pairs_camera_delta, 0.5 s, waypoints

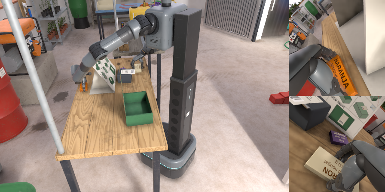R -62 -261 1915, 3 84 55, -100 5 -3, 54, tips 16 9 124, 27 80 125, 6 81 124, -16 81 121. L -478 -80 1671, 3 82 57, 21 55 -81, 96, tips 17 16 120, 29 -107 123, 6 -106 124, -18 -105 121. Base. Camera 1655, -3 -83 -55

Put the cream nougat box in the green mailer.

R: position x=-2 y=-17 z=-11 rotation rx=+0.1 ry=-0.1 rz=+0.0 grip=-14 thumb thumb_x=+2 thumb_y=+27 thumb_z=-4 index index_x=-2 index_y=-19 index_z=-3 middle middle_x=+0 middle_y=-6 middle_z=-1 ring ring_x=+0 ring_y=-3 ring_z=-1 | L: position x=-4 y=-11 z=-9 rotation rx=+0.0 ry=+0.1 rz=+0.0 grip=-5 thumb thumb_x=-1 thumb_y=-21 thumb_z=+4 index index_x=-1 index_y=+17 index_z=+5 middle middle_x=+0 middle_y=+7 middle_z=+1 ring ring_x=+0 ring_y=+6 ring_z=+2 | base forward=+0 left=+0 turn_left=+0.0
